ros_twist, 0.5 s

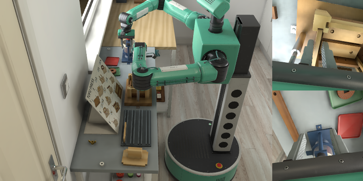R 583 -246 180, 0 0 -100, 100 0 0, 50. L 486 -18 94, 0 0 -100, 0 100 0, 18. Base. Camera 438 1539 1219, 4 -78 -63, -100 -4 -1

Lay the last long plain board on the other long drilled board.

right_twist: {linear: {x: 0.000, y: 0.000, z: 0.000}, angular: {x: 0.00, y: 0.00, z: 0.00}}
right_gripper: {position: 0.050}
left_twist: {linear: {x: 0.011, y: 0.025, z: 0.072}, angular: {x: -0.01, y: 0.00, z: -0.08}}
left_gripper: {position: 0.018}
cmd_vel: {linear: {x: 0.000, y: 0.000}, angular: {z: 0.000}}
